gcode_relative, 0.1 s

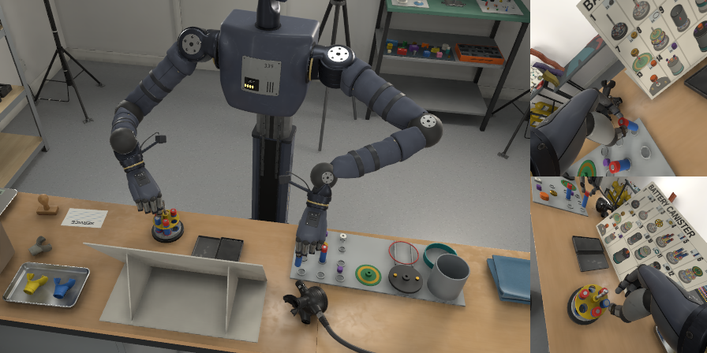R 514 -203 119, -3 3 -100, 65 76 0, 11, tips 15 29 125, 15 65 126, 7 43 74, -10 40 66, -22 39 59. L 530 239 101, 1 -5 -100, -100 0 -1, 5, tips 15 -32 124, 17 -59 125, 7 -44 68, -9 -41 61, -21 -40 55. Base. Camera 1375 335 1112, -73 -18 -66, -26 96 3

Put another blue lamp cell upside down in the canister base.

T1 G91 G1 X-0.7 Y6.6 Z11.9 A2.7 B1.7 C-0.9 S15.4
T2 G91 G1 X0.2 Y-14.3 Z9.5 A-3.9 B-0.5 C0.4 S0.0
